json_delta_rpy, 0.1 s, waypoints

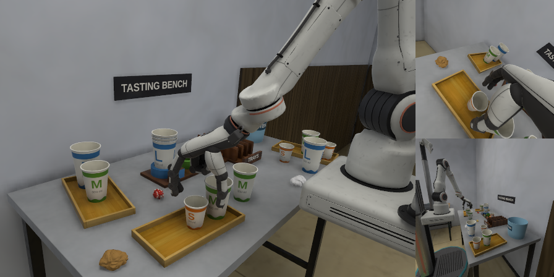R 389 333 903, -1 -1 -100, 97 26 -1, 103, tips 21 3 177, 34 128 178, 9 128 178, -14 58 93, -31 55 85. Base. Camera -40 828 1271, 61 -73 -31, -75 -65 7

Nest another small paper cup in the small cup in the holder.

{"arm": {"position": {"x": 0.0, "y": 0.0, "z": -16.0}, "rotation": {"roll": 0.2, "pitch": 0.2, "yaw": 0.7}, "grip": 0.51, "thumb": {"thumb_x": 0.1, "thumb_y": 16.0, "thumb_z": 0.0}, "index": {"index_x": 0.0, "index_y": -19.2, "index_z": 0.0}, "middle": {"middle_x": 0.0, "middle_y": -20.0, "middle_z": 0.0}, "ring": {"ring_x": 0.0, "ring_y": 0.0, "ring_z": -0.6}, "little": {"little_x": 0.2, "little_y": -0.1, "little_z": 0.0}}, "base": {"forward": 0.6, "left": 0.6, "turn_left": 0.0}}
